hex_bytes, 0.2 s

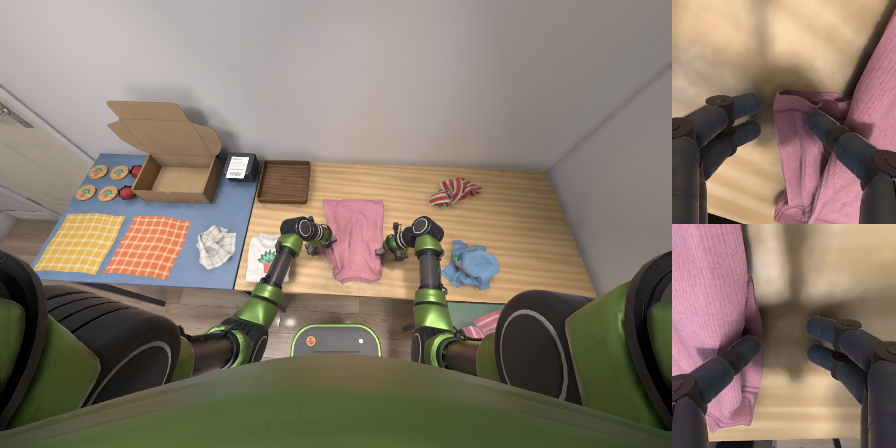R 206 920 329, 0 100 0, 100 0 0, 34, tips 0 -26 145, 12 25 146, -12 25 147. L -56 921 363, 0 100 0, 93 0 38, 34, tips 0 26 145, 12 -25 146, -12 -25 146. Base. Head 0 63. Camera 943, 0 89 45, 100 0 0

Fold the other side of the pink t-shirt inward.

800800800800800800BAD8008008008008008008008008007FC803820800800800BAB800800800800800800800800800800800800800800
